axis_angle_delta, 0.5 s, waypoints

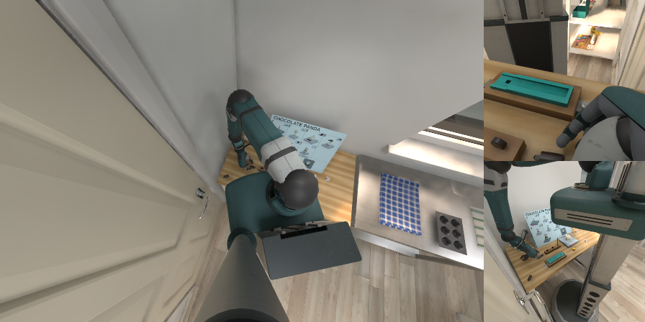R 334 43 37, -14 -60 -79, -84 49 -23, 13, tips 15 27 124, 15 66 126, 7 44 74. Base. Camera -5 163 1027, 36 -6 -93, -17 -98 0

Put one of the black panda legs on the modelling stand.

position: -0.1 0.0 -2.1; rotation: 0.47 0.49 0.73 5.0; gripper: 1.3; thumb: 0.0 0.0 0.0; index: 0.0 0.0 0.0; middle: 0.0 0.0 0.0
base: 0.0 0.0 0.0
